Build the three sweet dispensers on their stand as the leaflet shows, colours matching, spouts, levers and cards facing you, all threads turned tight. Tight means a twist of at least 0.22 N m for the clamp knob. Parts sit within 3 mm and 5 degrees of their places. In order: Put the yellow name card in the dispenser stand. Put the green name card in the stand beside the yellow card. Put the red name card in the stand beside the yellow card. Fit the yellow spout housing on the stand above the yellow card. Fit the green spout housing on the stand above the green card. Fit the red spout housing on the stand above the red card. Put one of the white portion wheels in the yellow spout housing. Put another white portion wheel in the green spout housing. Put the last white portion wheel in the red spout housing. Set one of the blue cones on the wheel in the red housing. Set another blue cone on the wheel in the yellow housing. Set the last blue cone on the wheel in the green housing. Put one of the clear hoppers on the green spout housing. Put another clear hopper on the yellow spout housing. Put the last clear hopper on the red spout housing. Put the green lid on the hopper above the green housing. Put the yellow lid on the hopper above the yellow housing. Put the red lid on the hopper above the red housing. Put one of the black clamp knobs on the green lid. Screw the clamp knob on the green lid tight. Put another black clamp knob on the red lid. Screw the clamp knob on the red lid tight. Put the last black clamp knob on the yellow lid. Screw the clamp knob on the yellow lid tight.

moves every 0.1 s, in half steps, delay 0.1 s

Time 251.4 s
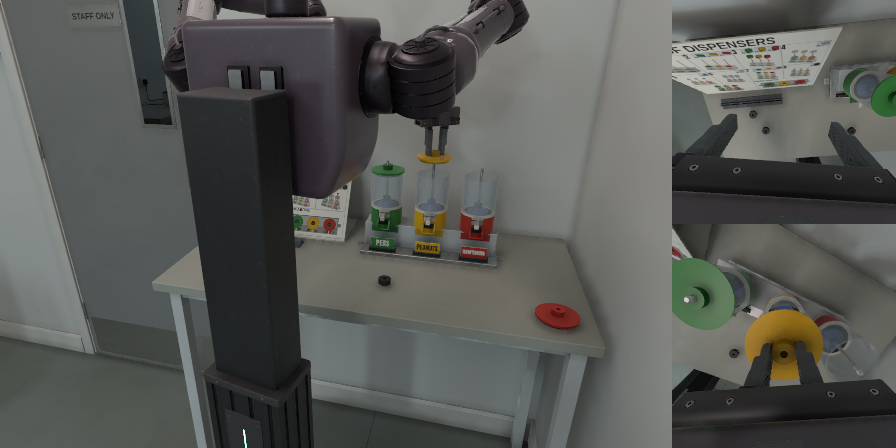C524 R566589567500600501597500524027e575500493 L479565600500600500589500455110e422485552

R499516496
R499520496
R499522496
R501520496
R501516496
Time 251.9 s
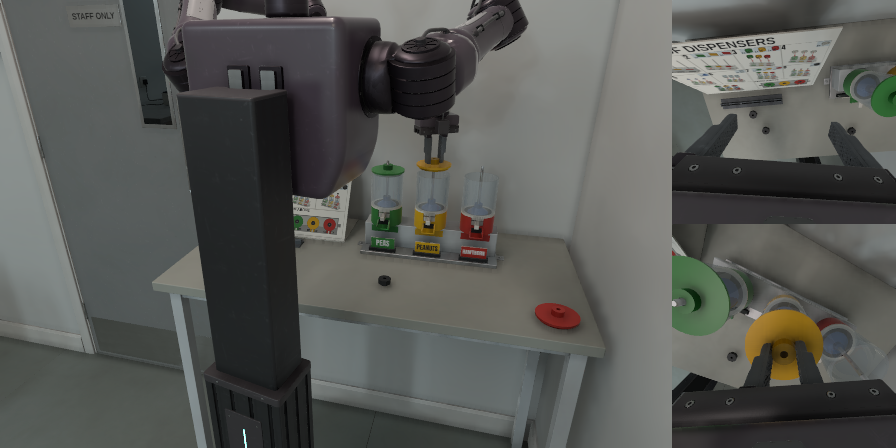C524 R566594567500600501597500524027e576503494 L479565600500600500589500455110e422485552

R499508496
hold
R499498496
hold
R499500496
R499506496
R501514496
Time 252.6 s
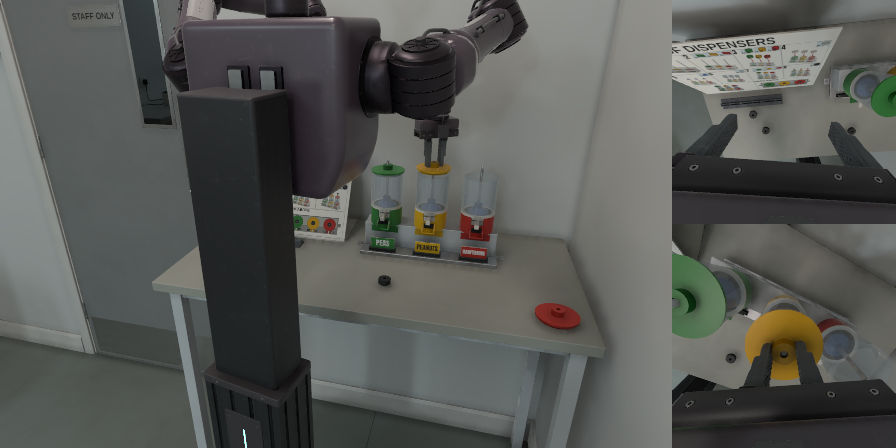C524 R566596567500600501597500524027e576505495 L479565600500600500589500455110e422485552

R501516498
R501514498
R501508496
hold
hold
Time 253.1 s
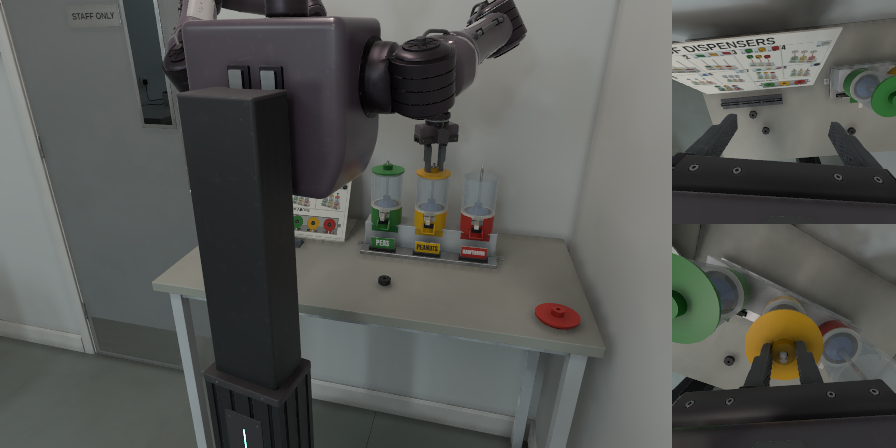C524 R566600567500600500597500524027e576507495 L479565600500600500589500455110e422485552

hold
R501498498500500500515
hold
hold
hold
R499494496
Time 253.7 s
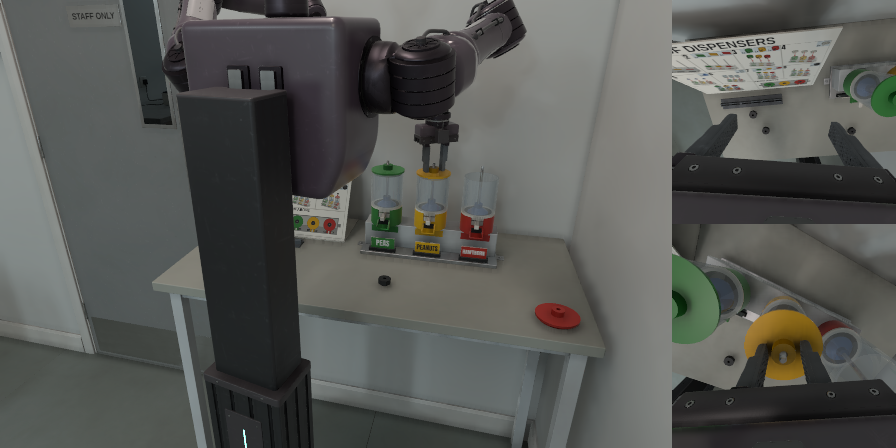C524 R567600567500600500597500524042e576507496 L479565600500600500589500455110e422485552

R501476492e494484500
R508460484
R526472454
R547494423500500500506
R557508412
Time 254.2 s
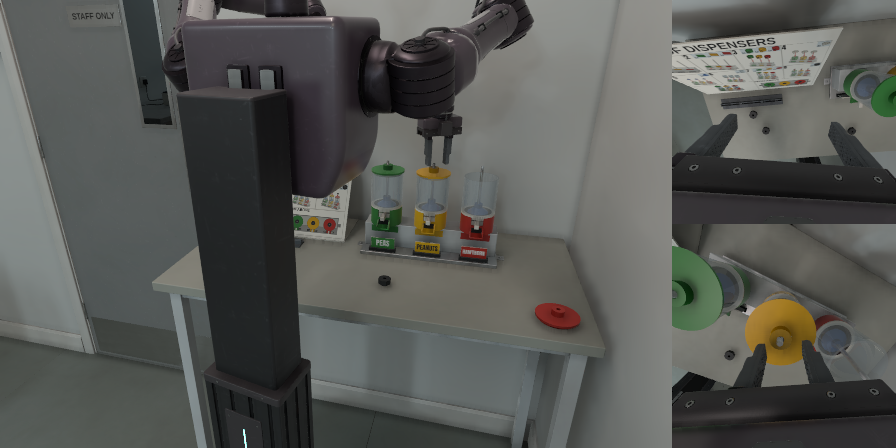C524 R569594563501600500597499524042e579502491 L479565600500600500589500455110e422485552

R560516410
R557520412e546502433
R555524413
R551528416500494500500
R548530419502482501500
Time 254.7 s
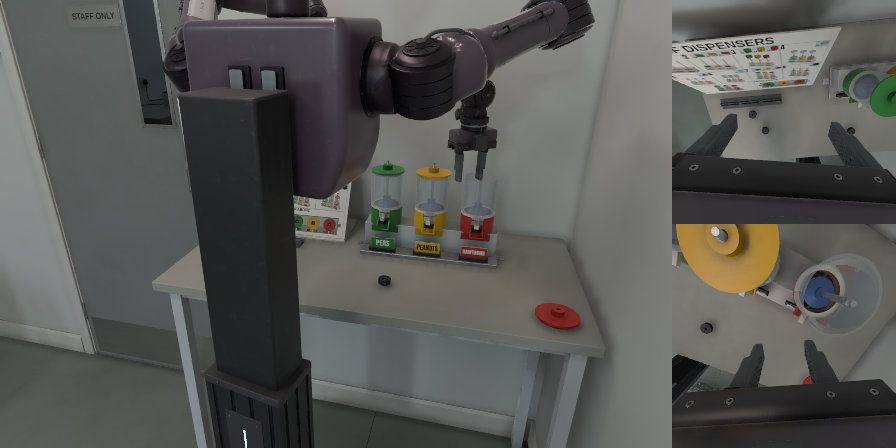C524 R585599539500600501597500524048e596503469 L480565600500600500589500455110e422485552

R544532426504458501500e532532431
R538532437505434504500e529544432
R534532442506424506500e520542441
R531532445506422506500e514536446
R528532448506422506500e508528456
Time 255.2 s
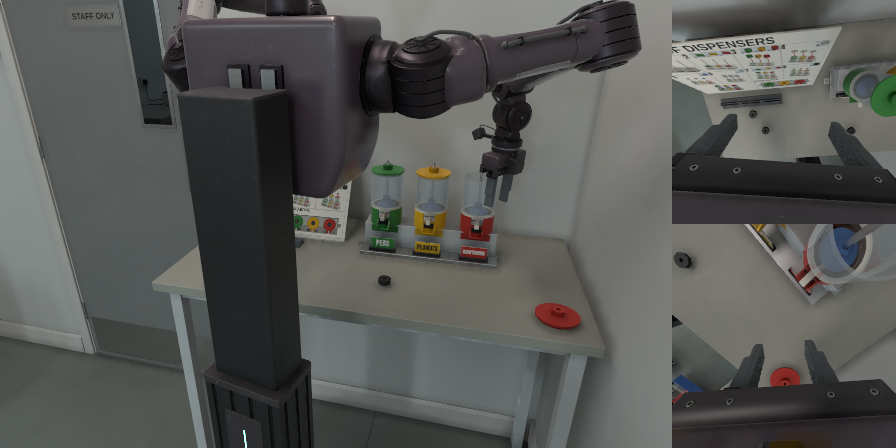C524 R597608520495600504576501565048e604511448 L480565600500600500589500455110e422485552

R528534448506422506500e504524470
R526536448504422508500e503524478
R527536450503422509500e504524489
R526538448501422509500
R526540448499422508500
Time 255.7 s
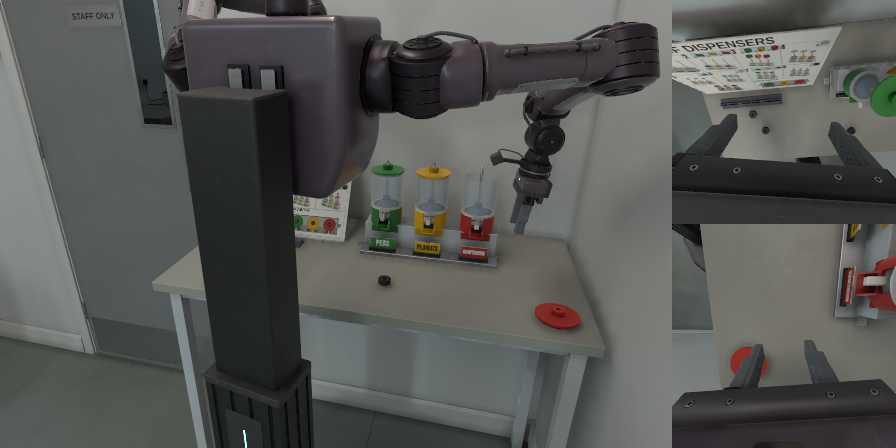C524 R606619506485599502512500599048e606519437 L480565600500600500589500455110e422484552

R526542448497422508500e501518523
R525540449497422508500e498514531
R526540448496422507500e499516534
R529540451496422507500e500518538
R528544448494422506500e499520540
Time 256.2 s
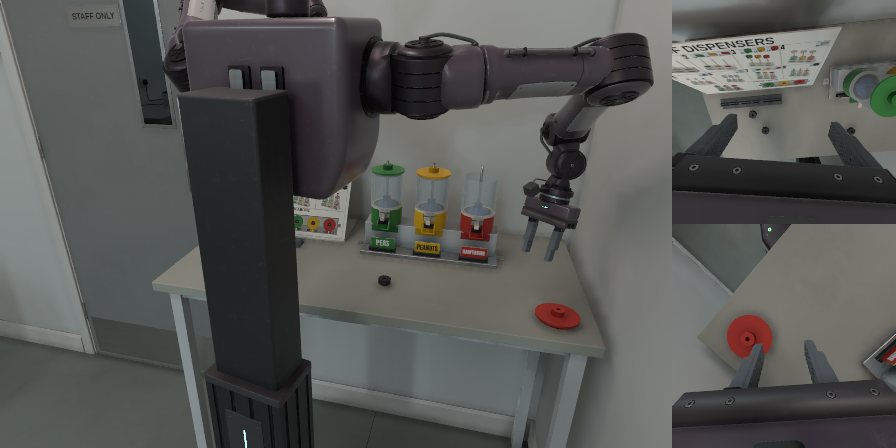C524 R614631491481597486441500581048e606523442 L480565600500600500589500455110e422485552

R529544451494424506500e495524534
R527544452494440504500e496526524
R525544458496456501500e497532514
R516538472498476499500
R506528483
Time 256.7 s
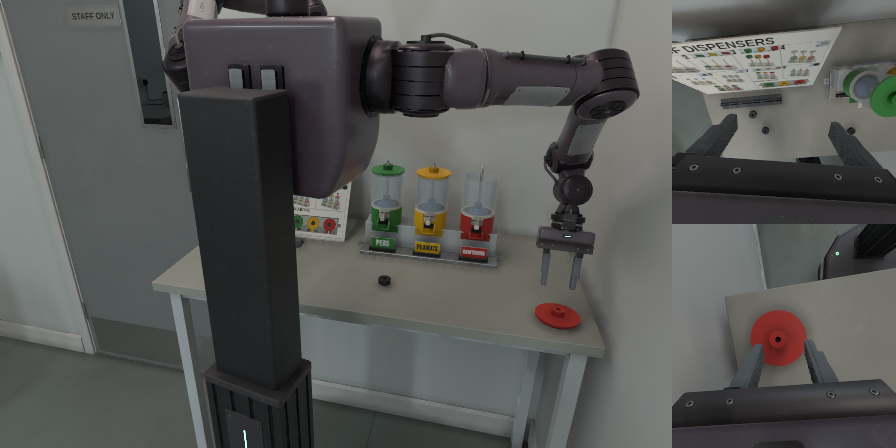C524 R622644478490595471405500531048e605529447 L480565600500600500589500455110e422485552

R503514492
hold
hold
hold
hold
R496498499
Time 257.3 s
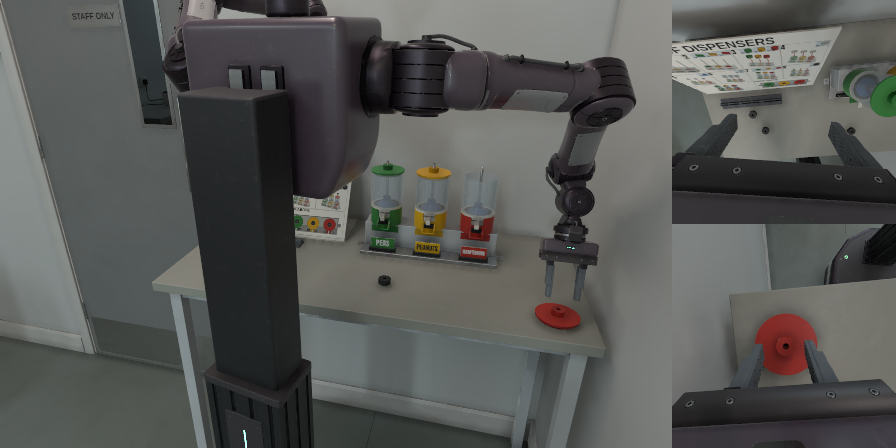C524 R624648476491595470404500528048e605532448 L480565600500600500589500455110e422485552

R494496500
hold
hold
hold
R496514501
R497532501e493530521
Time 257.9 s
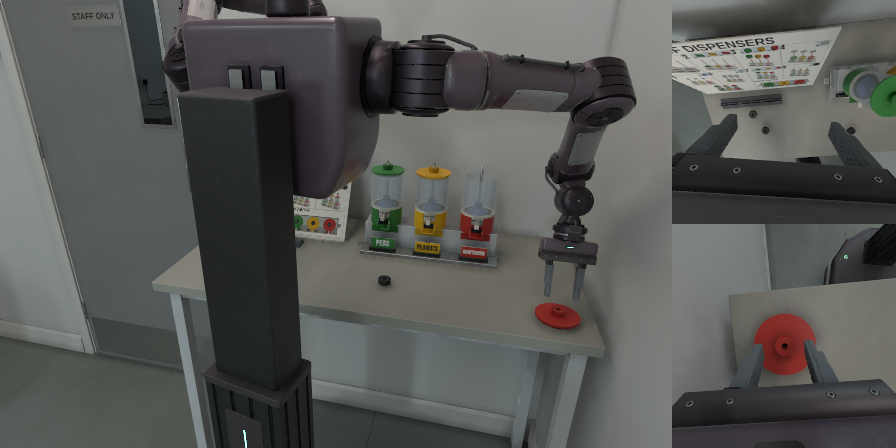C524 R623648476491595470404500529048e605531447 L480565600500600500589500455110e422485552

R498534499e492532518
R496530499
R496524499501500498500
R496516499
R496506499
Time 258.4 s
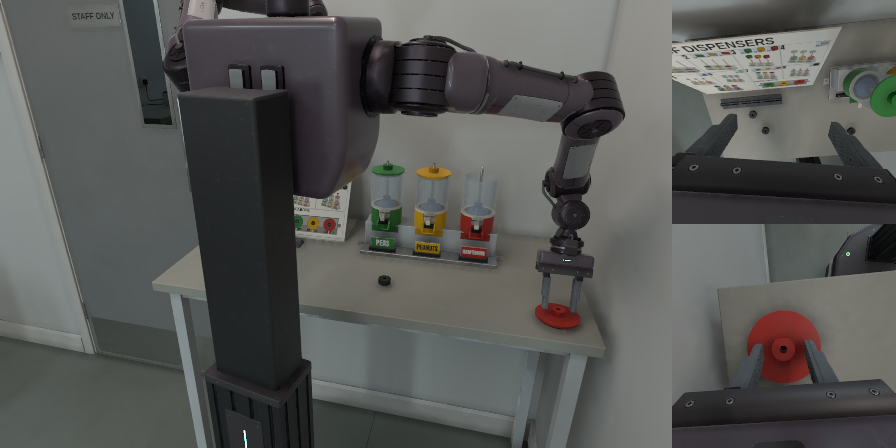C524 R623657477491595470404500529048e603538451 L480565600500600500589500455110e422485552

hold
hold
R498498499500500500460
R498498499500500500460
R497498497500500500460
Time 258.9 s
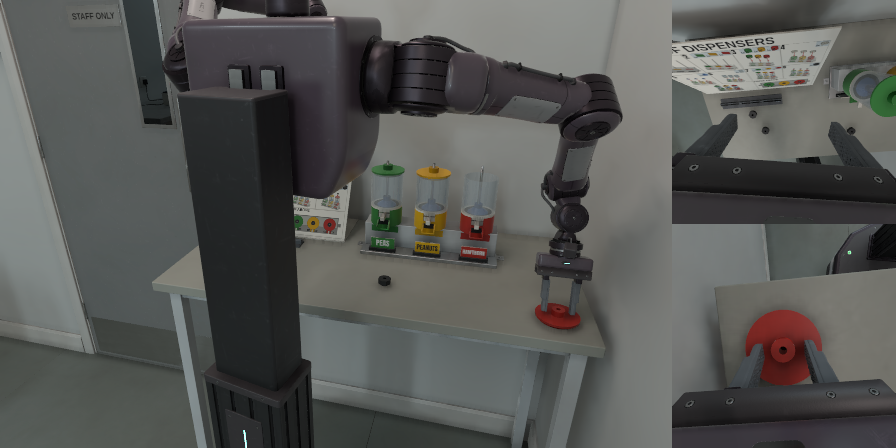C524 R623658477491595470404500529048e603538451 L480565600500600500589500455110e422485552

hold
R498498499500500500463
hold
hold
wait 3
R496480499
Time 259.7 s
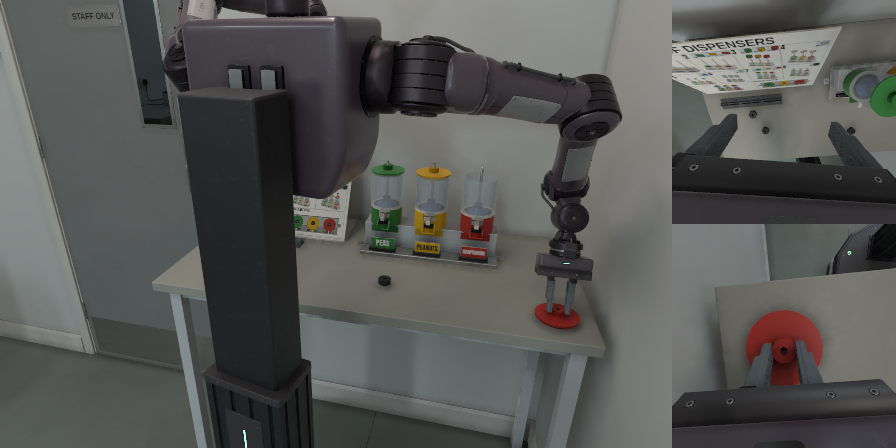C524 R623658477491595470404500529027e603539452 L480565600500600500589500455110e422485552

R496458501501502498500
R495434509502516494500
R489416520503532491500
R485408533506552487500
R482408547510568484500
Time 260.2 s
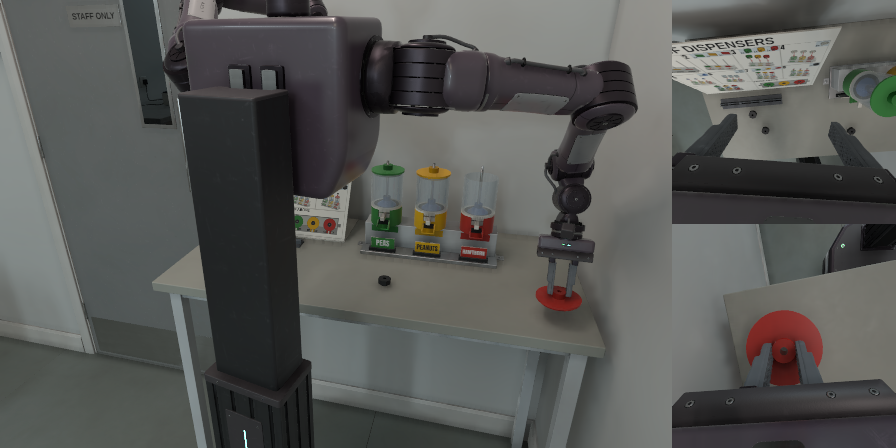C524 R622645479492596473409503540027e605532444 L480565600500600500589500455110e422485552

R479412556511574485500
R477418562511576487500
R475424568510578489500e500472506 Le509504503
R473428573511578493500e499466516
R472430577510578495500e501470522
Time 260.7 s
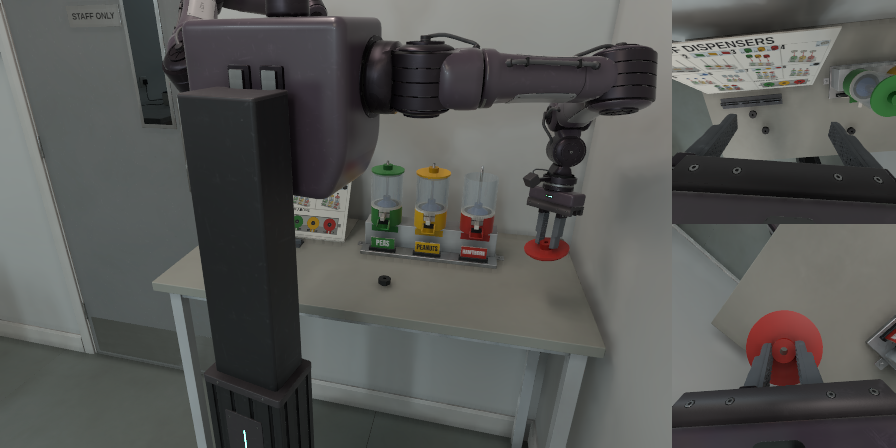C524 R617621495492599489458506590027e606524437 L480565600500600500589500455110e422485552

R470434576509578497500e499472523
R471436579511578499500e498474531
R471436579512580502500e497482528
R470438583513578506500
R470440583512578508500
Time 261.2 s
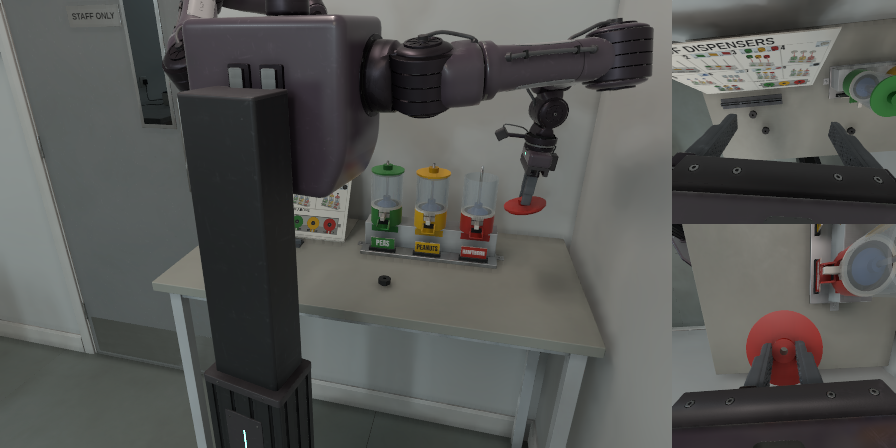C524 R610603518492599507531496595027e605517442 L480565600500600500589500455110e422485552

R469440585511578510500
R468446584512576515500
R469448587513574517500
R469454587511570516500
R469470578508550513500
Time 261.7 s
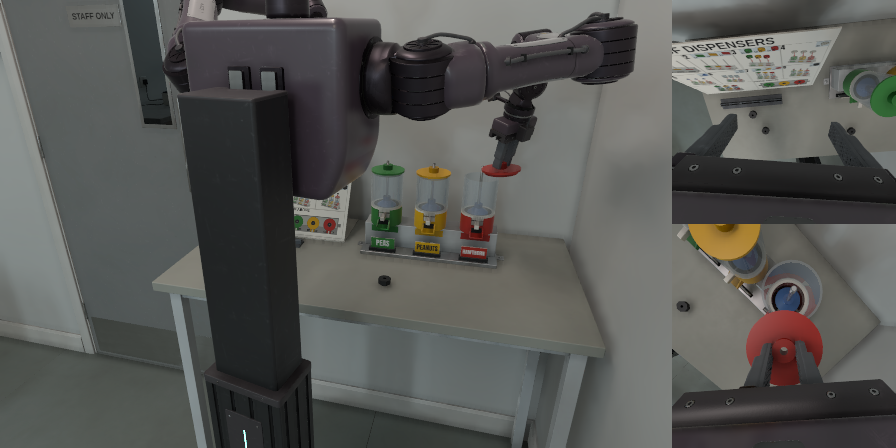C524 R602588542492597524587495548027e604516451 L480565600500600500589500455110e422485552

R473488567506528508500e483492558
R483508543503514503500e487500544
R492520518e494510525
R497516501e495506515
R499504496
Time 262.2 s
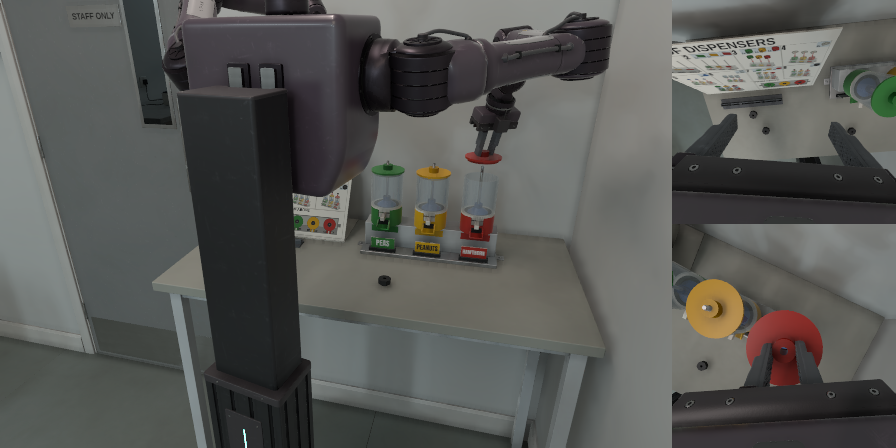C524 R597587558492595530597500523027e601516462 L479565600500600500589500455110e422484552

hold
hold
R499502497
R499508497
R499514497
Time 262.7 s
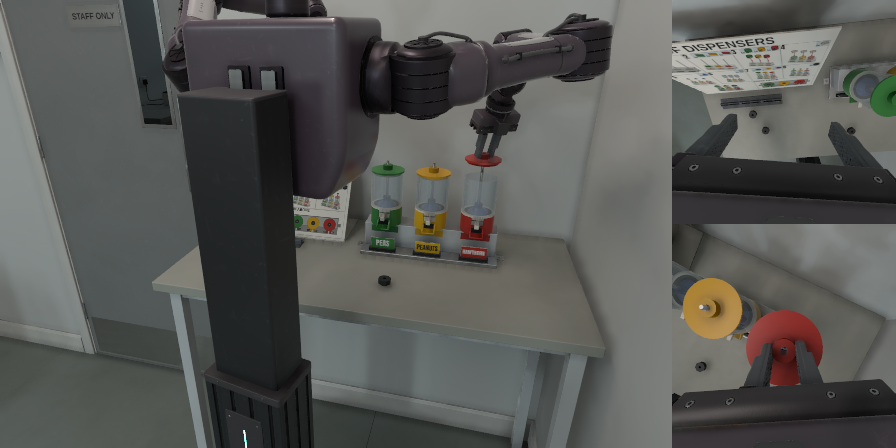C524 R597588558492595531597500523027e601516462 L480565600500600500589500455110e422485552

R499516496
R497520495
R497520497
R496518499
R499516497
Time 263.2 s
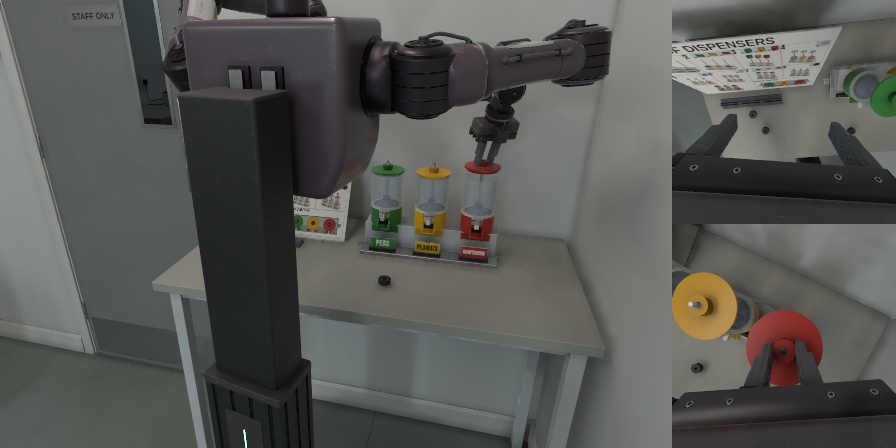C524 R597593558492595531597500524027e601518462 L480565600500600500589500455110e422485552

R499508497
hold
R499506497498500499500
hold
hold
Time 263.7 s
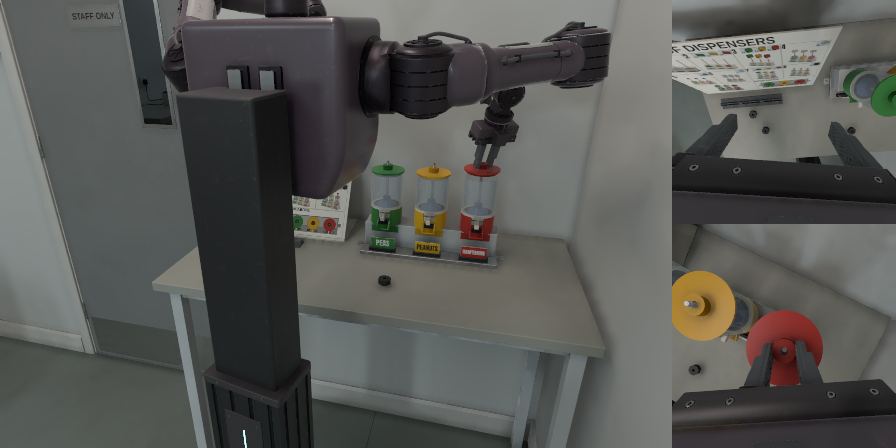C524 R597594558493595531597500524027e601519462 L479565600500600500589500455110e422485552

R499498497
R499492497
R499490497
hold
hold
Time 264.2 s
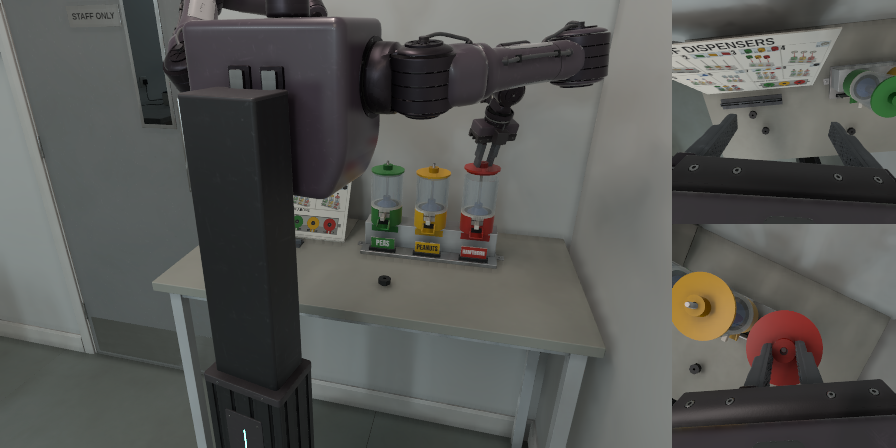C524 R597593558493595530597500524027e601518463 L480565600500600500589500455110e422485552

hold
hold
hold
R496502499
R497504497
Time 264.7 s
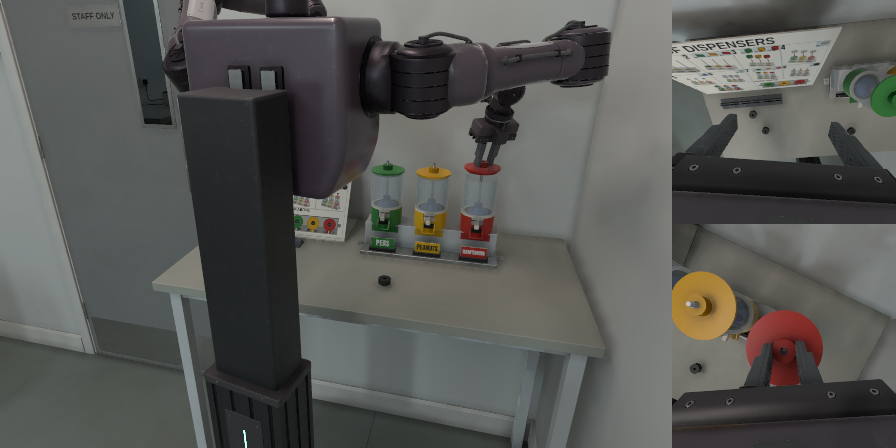C524 R597593558493595530597500524027e601518462 L480565600500600500589500455110e422485552

R497506497
R499508497
hold
R499506497500500500500
hold
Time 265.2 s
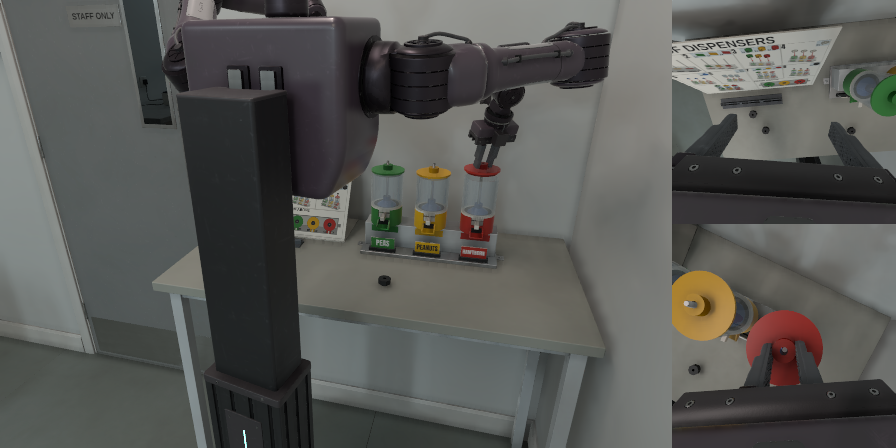C524 R597594558493595531597500524027e601519462 L479565600500600500589500455110e422485552

hold
R499498497
R499492497
R499490497
hold
hold
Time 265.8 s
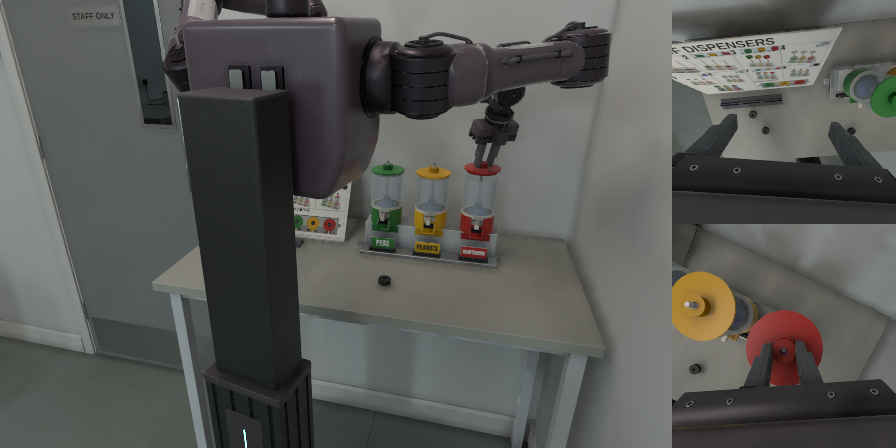C524 R598594558493595531597500524027e601519462 L480565600500600500589500455110e422485552

hold
R496498499
R496500499
R496502499
R497502497
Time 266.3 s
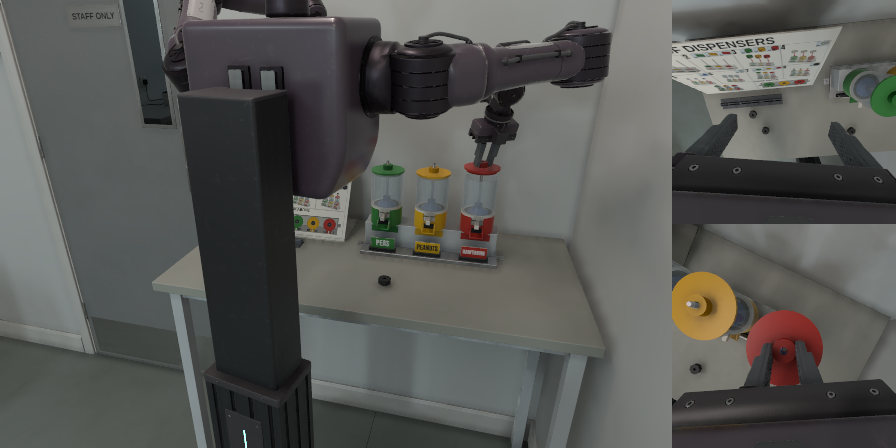C524 R597593558493595531597500524027e601519462 L480565600500600500589500455110e422485552

R497506497
R497508497
R497506497
hold
hold
